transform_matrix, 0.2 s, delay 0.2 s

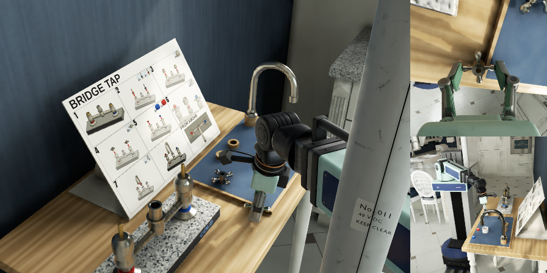R 365 429 29, 9 16 -98, 96 26 13, 58. Camera -357 144 724, 72 42 -55, 51 -86 0
matrix: -0.279 0.956 0.087 0.365 0.951 0.263 0.160 0.429 0.130 0.127 -0.983 0.029; gripper: 0.058

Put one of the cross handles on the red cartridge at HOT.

matrix: -0.279 0.956 0.088 0.312 0.951 0.263 0.160 0.452 0.130 0.128 -0.983 0.087; gripper: 0.048
